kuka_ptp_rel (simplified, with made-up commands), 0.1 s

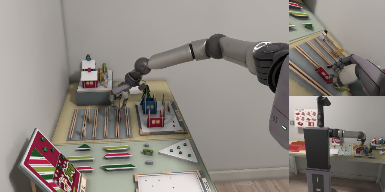R joints 68 82 92 72 -82 -33 -8, 497 -511 65, 1 0 -100, 99 -10 1, 14, tips 13 26 104, 20 53 105, 5 53 105, -9 34 55. Torso joints 794. Base. Camera 511 542 614, -10 -90 -43, -99 11 1

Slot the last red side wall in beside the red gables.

PTP_REL {A1 -0.33, A2 -0.59, A3 -0.05, A4 -1.16, A5 1.65, A6 -0.47, A7 -1.97}
GRIP(14.4)
